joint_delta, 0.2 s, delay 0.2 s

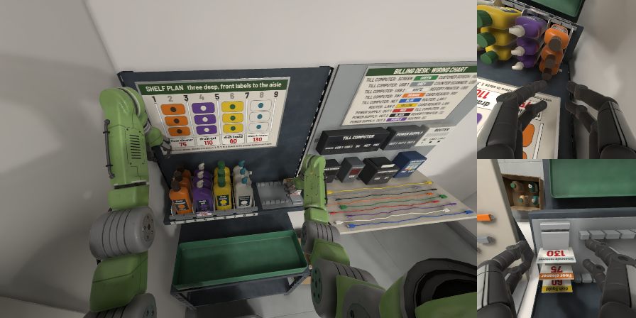R joints 21 30 16 59 143 119 29, 622 -387 978, 15 0 -99, 0 100 0, 90, tips 18 -53 147, 18 53 147, -18 52 147, -18 -53 147. L joints 5 24 79 31 119 150 40, 639 248 1294, 36 3 -93, -27 96 -7, 29, tips 19 23 147, 18 -23 147, -18 -23 147, -18 23 147. Torso joints 835. Base. Camera 119 -10 1691, 75 -8 -65, -11 -99 0

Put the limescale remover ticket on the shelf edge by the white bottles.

R500497487500517471519499t500500500i500500500m500500500r500500500 L500499501500500500500499t500500500i500500500m500500500r500500500 B500500500
